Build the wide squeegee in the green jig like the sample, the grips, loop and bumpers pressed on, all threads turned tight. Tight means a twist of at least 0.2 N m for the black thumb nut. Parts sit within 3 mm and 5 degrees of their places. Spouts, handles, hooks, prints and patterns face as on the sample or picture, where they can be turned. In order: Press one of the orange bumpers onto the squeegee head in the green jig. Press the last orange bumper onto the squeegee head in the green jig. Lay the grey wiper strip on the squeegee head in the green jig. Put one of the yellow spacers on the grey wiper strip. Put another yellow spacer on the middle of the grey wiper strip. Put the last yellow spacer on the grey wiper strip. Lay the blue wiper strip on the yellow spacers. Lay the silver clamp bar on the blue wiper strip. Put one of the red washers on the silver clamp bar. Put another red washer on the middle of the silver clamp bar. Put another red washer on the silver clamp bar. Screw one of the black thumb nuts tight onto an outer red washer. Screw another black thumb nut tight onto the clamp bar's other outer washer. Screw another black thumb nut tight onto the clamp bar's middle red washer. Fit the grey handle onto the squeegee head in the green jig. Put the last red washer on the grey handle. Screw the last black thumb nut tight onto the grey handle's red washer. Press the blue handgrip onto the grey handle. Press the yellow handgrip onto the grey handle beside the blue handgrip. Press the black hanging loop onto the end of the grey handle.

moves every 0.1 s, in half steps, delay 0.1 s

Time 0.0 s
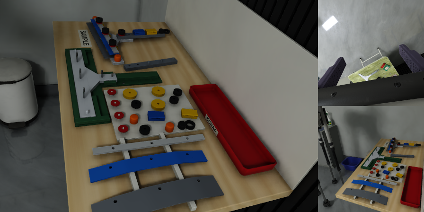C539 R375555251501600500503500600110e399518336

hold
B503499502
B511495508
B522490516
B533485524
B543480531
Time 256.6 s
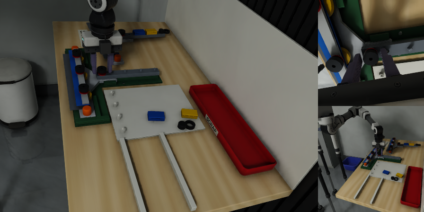C539 R472622439500600500587500548039e390532462

R500500500499428502500
R500500500499460502500
R500500500500486500500
R500500500500498500494
hold
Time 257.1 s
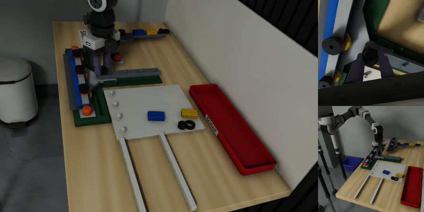C539 R472622439500600500558500582027e391531462

hold
hold
R500500500500528500500
R500500500501558498500
R500500500501586498500
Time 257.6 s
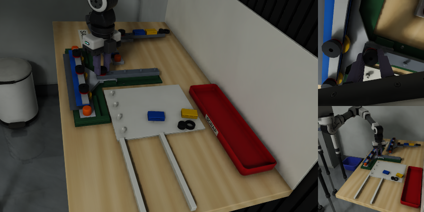C539 R472622439500600500569500572027e391531462

R500500500501606498500
R500500500502616496500
R500500500500618496500
R502502501500618496500
R502502501500618496500
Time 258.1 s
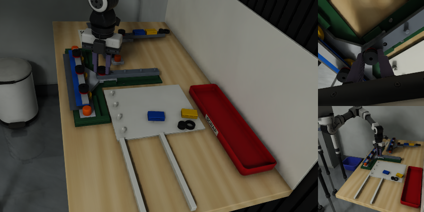C539 R472622439499600500598501480027e391533462

R502500501500618496500
R500500500500618496500e490516502
R500500500498618495500
R500500500497618497500
R501500498499618497500
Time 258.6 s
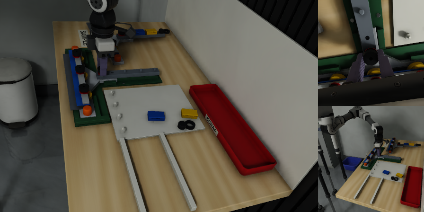C539 R472622439499600501527501404027e390536462

R501500498499618497500
R501500498497618497500
R500500500497618497500
R500500500499618497500
R501500498499618497500
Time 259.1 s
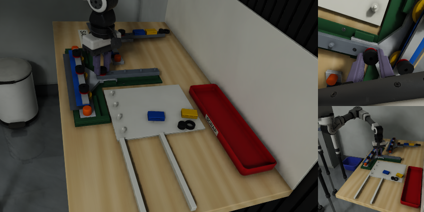C539 R472622439500600500426500433027e389537463

R501500498499620497500
R501500498499620497500
R500500500499618497500
R500500500499618497500
R500502500500618496500
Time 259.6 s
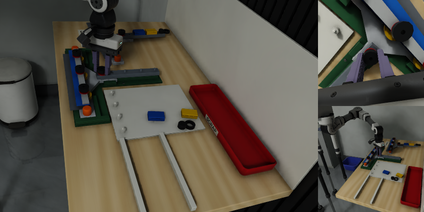C539 R472622439499600500407499536027e389538463

R500502500500618496500
R500500500499618497500
R500500500499614497512
R500500500499596497500
R500500500499568497500
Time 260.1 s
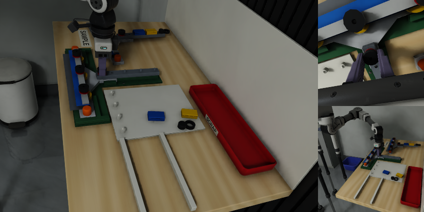C539 R472622439499600501488499599027e389539463

R500500500498514499500
R500500500498458499500
R502500501498416499500e496504500
R500500500499394502500
R500500500499384502500
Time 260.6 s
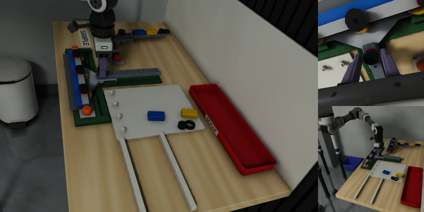C539 R472622439500600500465500594039e388540463

R500500500499382502500
R500500500499382502500e497502501
R500500500499382502500
R500500500499382502500
R500500500499382502500
